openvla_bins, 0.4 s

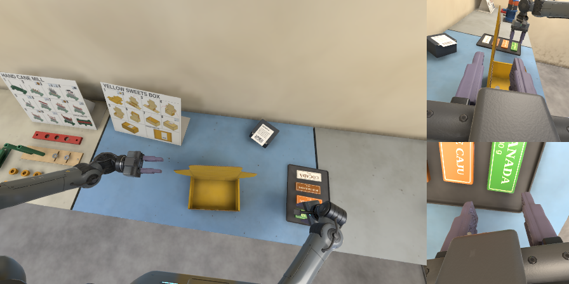R 420 331 801, -1 36 93, 14 92 -36, 58. L -214 91 667, 100 4 -1, -4 93 -36, 36. Base. Camera 944, 0 -36 -93

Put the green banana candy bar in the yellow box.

167 142 131 127 150 188 159 127 128 128 128 128 128 97 128 128 128
